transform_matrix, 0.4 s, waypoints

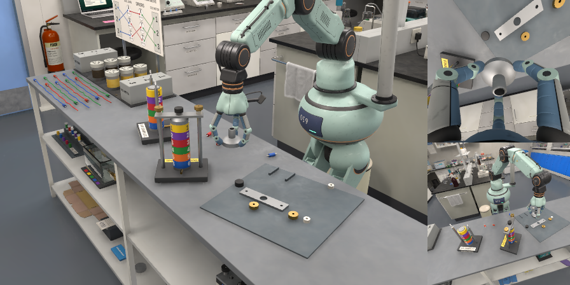R 578 261 201, 1 1 -100, 65 76 1, 55, tips 0 -35 146, 31 18 146, -31 18 146. Base. Camera 1163 1329 783, -40 -81 -44, -89 45 -2
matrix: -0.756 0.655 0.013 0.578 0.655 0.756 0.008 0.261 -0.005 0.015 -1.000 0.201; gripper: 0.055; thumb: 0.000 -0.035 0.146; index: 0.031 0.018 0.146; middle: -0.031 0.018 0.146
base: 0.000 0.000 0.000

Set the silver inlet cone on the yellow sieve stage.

matrix: -0.755 0.655 0.009 0.584 0.655 0.755 0.003 0.140 -0.005 0.009 -1.000 0.284; gripper: 0.041; thumb: 0.000 -0.025 0.144; index: 0.017 0.010 0.142; middle: -0.017 0.010 0.142
